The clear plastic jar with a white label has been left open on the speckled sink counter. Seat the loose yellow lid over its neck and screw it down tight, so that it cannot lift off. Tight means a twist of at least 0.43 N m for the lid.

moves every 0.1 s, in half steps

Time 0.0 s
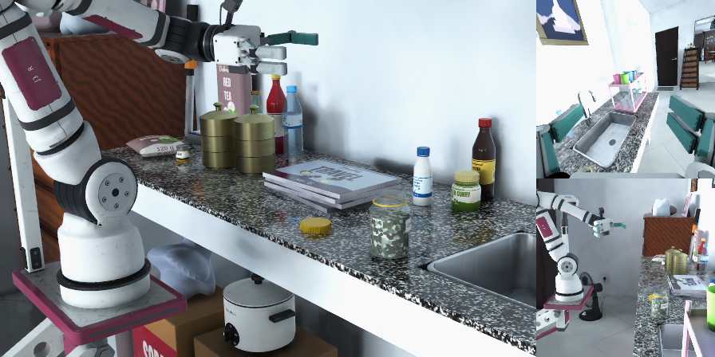C515 R513529545590507456456518412120e393495519

R498498500
R500502502502500502500
R503510505507502507500
R506514509512504512500
R509510516515504517500
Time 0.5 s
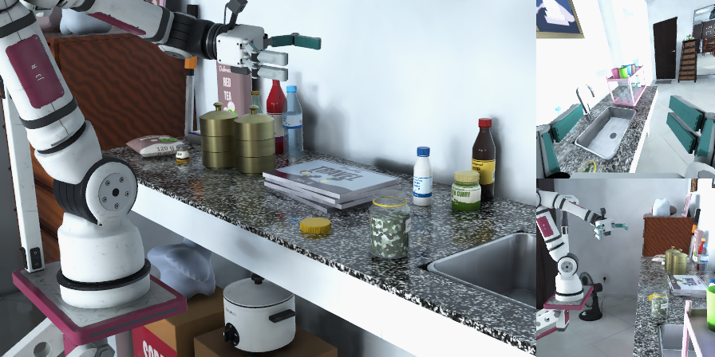C515 R514531546588516455453520414120e395494520

R508514524521504520500
R507524530524504523500
R506534536528506525500
R505540540528506525500
R502544545528508523500
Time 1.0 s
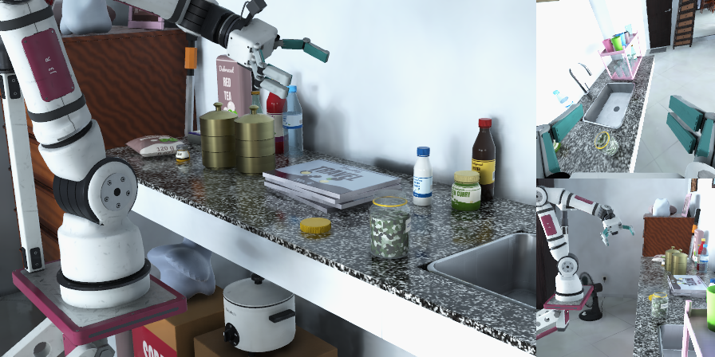C515 R516540556579545458443528423120e402491525

R499548549530508524500
R497552552530508524500
R494556556532510524500
R493558562533510522500
R494560566534510523496
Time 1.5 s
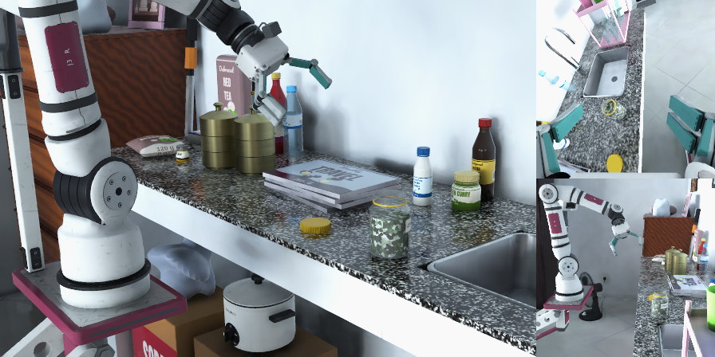C515 R514556572562571468429535439120e411488535

R493562572534512523500
R493564574535514521487
R495564574535514519500
R496564577537514519487
R496560577535516519500
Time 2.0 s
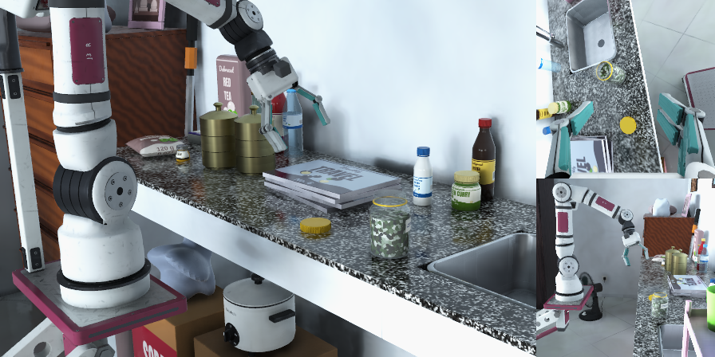C515 R513575592544589487415536462096e422486548

R498558579536518517490
R500560579536518515500
R502558576534518514500
R505554572532518514500
R508544565528518511500
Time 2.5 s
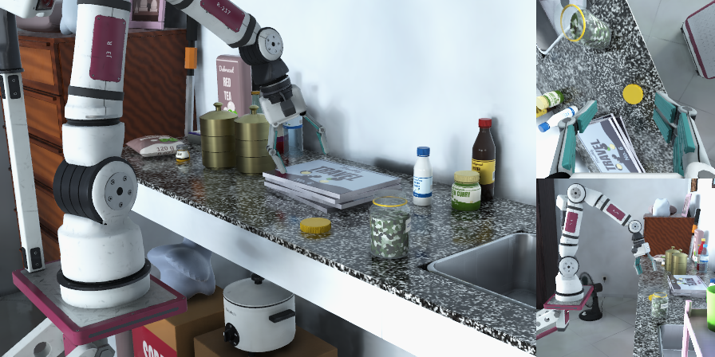C515 R514591614530595509406531490088e432488563

R508532554524516511500
R506520544521514508500
R504510531515510505500
R502504521509506504500
R500500510506504503500
